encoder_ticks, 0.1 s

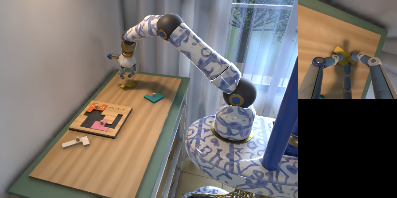R joints 13 50 -27 74 22 42 64, 619 -330 86, 24 -23 -94, -30 -94 15, 27, tips 0 -22 147, 18 10 147, -19 10 146. Torso joints 523. Base. Camera 162 789 729, 23 -80 -56, -96 -27 -2
2199,2614,1745,2884,2301,2531,2778,27,0,-22,147,18,10,147,-19,10,146,523,0,0,2048

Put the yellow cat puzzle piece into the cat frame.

2201,2637,1713,2857,2302,2542,2837,27,0,-22,147,19,11,147,-19,11,147,523,0,0,2048
